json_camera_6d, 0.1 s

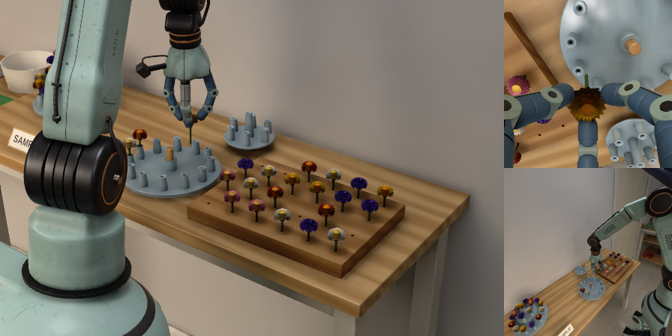R -122 -103 1658, 2 88 48, 5 -48 88, 27, tips 0 -22 147, 18 10 147, -19 11 146. Base. Camera 1713, -1 -88 -48
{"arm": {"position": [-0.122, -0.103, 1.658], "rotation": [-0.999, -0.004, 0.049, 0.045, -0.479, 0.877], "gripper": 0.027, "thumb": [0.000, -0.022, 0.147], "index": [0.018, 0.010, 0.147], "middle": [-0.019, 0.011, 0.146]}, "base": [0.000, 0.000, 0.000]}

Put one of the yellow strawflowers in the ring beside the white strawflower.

{"arm": {"position": [-0.174, -0.100, 1.664], "rotation": [-0.999, -0.011, 0.045, 0.045, -0.479, 0.877], "gripper": 0.012, "thumb": [0.000, -0.018, 0.145], "index": [0.013, 0.007, 0.144], "middle": [-0.014, 0.008, 0.144]}, "base": [0.000, 0.000, 0.000]}
